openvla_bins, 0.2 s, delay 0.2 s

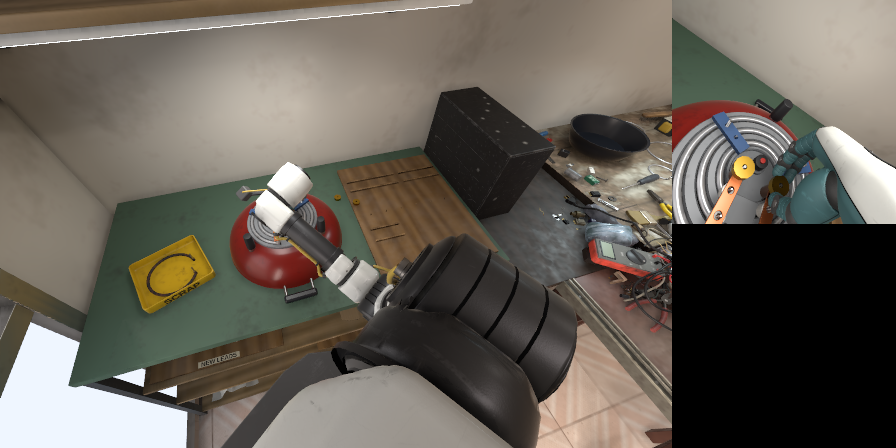R -131 -36 788, -1 63 78, -20 -76 62, 16, tips 15 32 124, 23 61 125, 6 63 125, -10 41 56, -22 42 51. Base. Head -51 51. Camera 732, 0 -63 -78

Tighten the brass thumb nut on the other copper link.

128 128 128 128 130 130 1 128 128 128 128 128 128 128 128 128 128 128 128 128 128 128 128 128 128 128 128
